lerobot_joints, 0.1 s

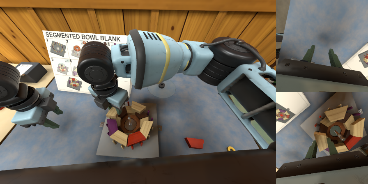R joints 121 2 -86 101 91 -94 -50, 391 72 115, 0 0 -100, -52 -85 0, 33. L joints 138 70 -108 134 93 -85 -19, 376 298 92, -1 0 -100, 99 14 -1, 47. Torso joints 354. Base. Head -4 53. Camera 206 -5 457, 60 -4 -80, -7 -100 0
{"right_j1.pos": 121.1, "right_j2.pos": 2.4, "right_j3.pos": -85.6, "right_j4.pos": 101.0, "right_j5.pos": 91.2, "right_j6.pos": -94.2, "right_j7.pos": -50.2, "right_grip.pos": 30, "left_j1.pos": 137.7, "left_j2.pos": 69.9, "left_j3.pos": -107.9, "left_j4.pos": 133.8, "left_j5.pos": 92.9, "left_j6.pos": -85.0, "left_j7.pos": -18.9, "left_grip.pos": 43, "t1.pos": 354.2, "forward.pos": 0.0, "left.pos": 0.0, "turn_left.pos": 0.0, "pan.pos": -4.0, "tilt.pos": 52.7}

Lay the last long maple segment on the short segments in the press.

{"right_j1.pos": 121.1, "right_j2.pos": 1.6, "right_j3.pos": -85.7, "right_j4.pos": 100.7, "right_j5.pos": 90.8, "right_j6.pos": -94.1, "right_j7.pos": -50.5, "right_grip.pos": 0, "left_j1.pos": 137.7, "left_j2.pos": 69.9, "left_j3.pos": -107.9, "left_j4.pos": 133.8, "left_j5.pos": 92.9, "left_j6.pos": -85.0, "left_j7.pos": -18.9, "left_grip.pos": 43, "t1.pos": 354.2, "forward.pos": 0.0, "left.pos": 0.0, "turn_left.pos": 0.0, "pan.pos": -3.9, "tilt.pos": 52.6}
